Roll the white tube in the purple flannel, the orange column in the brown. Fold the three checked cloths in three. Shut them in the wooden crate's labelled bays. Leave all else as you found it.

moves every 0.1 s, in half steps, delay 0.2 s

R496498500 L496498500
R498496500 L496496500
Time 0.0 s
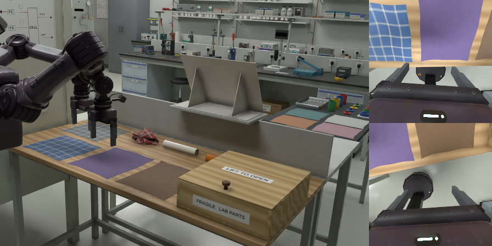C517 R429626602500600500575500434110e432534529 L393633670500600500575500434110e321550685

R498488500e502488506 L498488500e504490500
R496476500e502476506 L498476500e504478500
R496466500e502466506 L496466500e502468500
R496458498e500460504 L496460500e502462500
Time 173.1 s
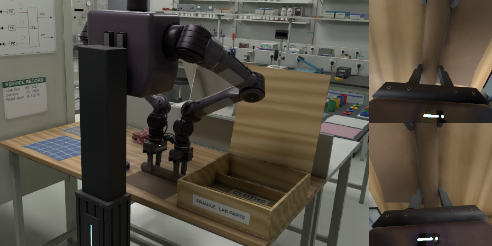C517 R503673627498600498558503581041e564568600 L474673648498600497442497419041e427569696

R498498496523500482500 L500498498525500482500
R498500496523498482500 L500498498525498484500
R498500498523498484500 L500498498523498484500
R496498498525498484500 L498496498523500482500
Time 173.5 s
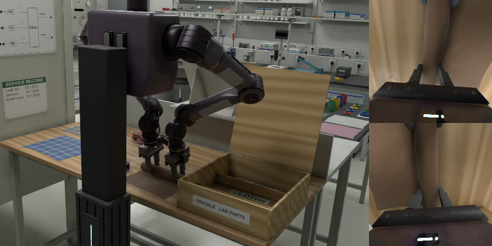C517 R502672627512598516557480580041e562570601 L474672648512598516443520420041e427570695

R496498496525500482500 L498496498525500482500
R498498496523500482500 L500498498525500482500
R498498496523498482500 L498498498523500482500
R498498498523498484500 L498496498523500484500
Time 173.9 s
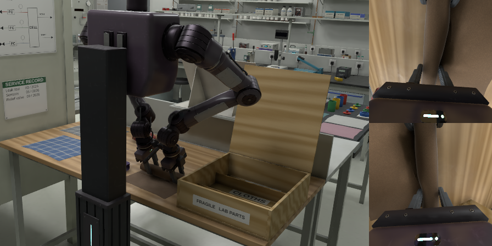C517 R502672627524591534553458574041e559572603 L474672648524591534447542426041e431572693

R498498498521500486500 L500496498521498486500
R498498498519500487500 L498496498519498485500
R496498498513498491500 L498498498513500489500
R498498498507498492500 L498498498508500495500
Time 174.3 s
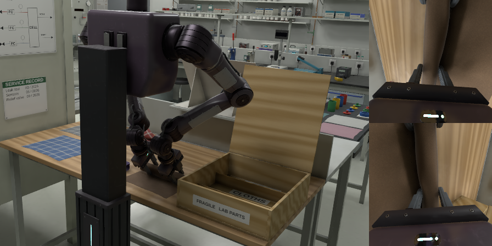C517 R502672627535580549547440565041e552575608 L474672647535580549454560435041e441574689

R498500498502500496500
hold
hold
hold
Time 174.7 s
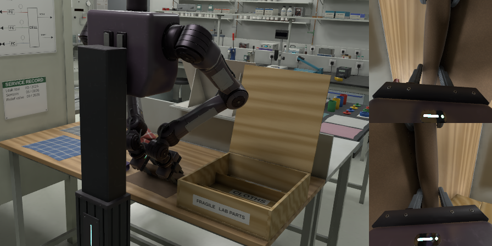C517 R502671627539574555543433561041e548577609 L474672647539574554457567439041e444575686

hold
R498498498500500500508
hold
R498496498500500500519
R496490496498498500500
R495486492496498502526
R495486490492500505500
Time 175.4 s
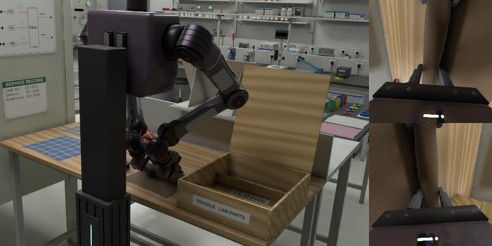C517 R502671627539574554544433560042e549577609 L474672647539575554457567439041e443575686

R495488490487500509506
R495488492481500515500
R496490496475500518506
R496492496473500518500
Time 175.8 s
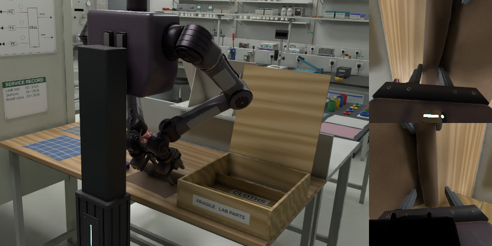C517 R501668625535579550546439565074e553576606 L474672647539574554457567439040e444575686

R496492498472500520500e531508436
R500494500472500520500e518512443
R502498502473500518500
R502500504473500518500
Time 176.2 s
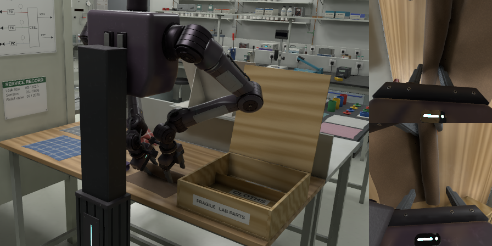C517 R500667624523592532553461575080e562576593 L474672647539574554457567439040e444575686

R504498504472500520500
R504498504472500520500
R504498504473500518500
R502498504473500518500
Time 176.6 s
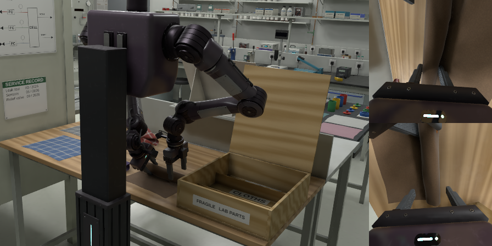C517 R501666625508599512557486581080e563578586 L474671647539574554457567439040e443575686

R502498504472500520497e500486528
R502500504472502520500e501478538
R502502504472500520500e499478542
R502502504472500520500e495480544
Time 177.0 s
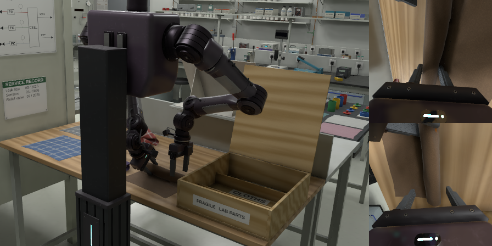C517 R502666626493599490557512581080e563576590 L474672647539574554457567439040e443575686

R502500504473500518497e491480545
R502498504477500516500e489482543
R502498502481500515500e487484537
R500498502485500511500e490486529
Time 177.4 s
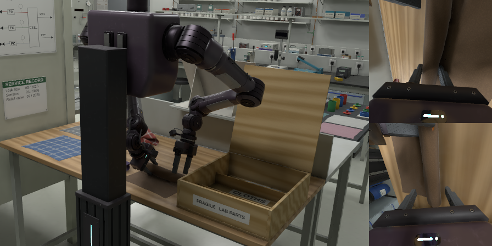C517 R503667628479593470554537576074e562572599 L474672647539574554457567439040e443575686

R500498500492500505500
hold
R498500498
hold
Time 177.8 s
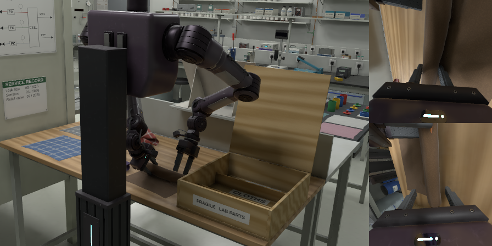C517 R503666628471587459550550571074e560569605 L474672647539574554457567439040e443576686

hold
R498502498500500500497e499490510
R498506496e497490512
R496512494e495496510
R493518491e493500508
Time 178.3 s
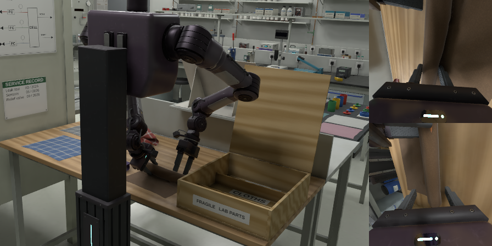C517 R503667628471587459550550571074e560568606 L474671647539574554457567439040e443576686

R493518491500500500497e494504506
R493518489
R495514492500500500497
R498508496
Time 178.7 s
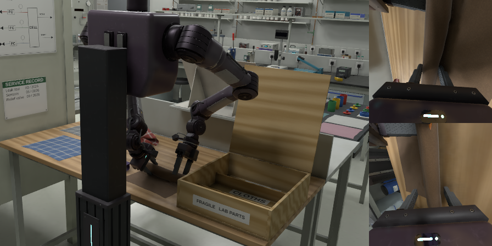C517 R502670627471587459550550571068e559568608 L474672647539574554457567439040e443576686

R498504496500500500497
hold
R498502496500500500497
hold
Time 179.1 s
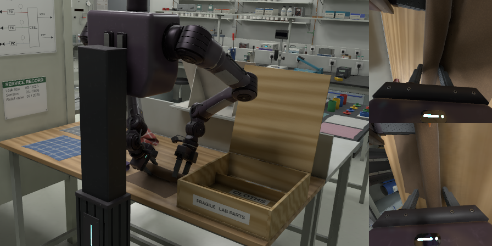C517 R502672626471587459550550571061e558569607 L474672647539574554457567439040e443576686

R498502496498500502497
hold
R498500498500500500497
hold
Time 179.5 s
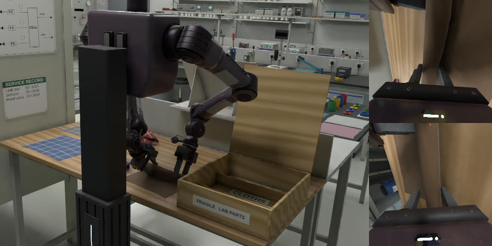C517 R502672626471587459550550571055e558569607 L474672647539574554457567439040e443576686

R498498498500500500497
hold
R498498498500500500497
hold
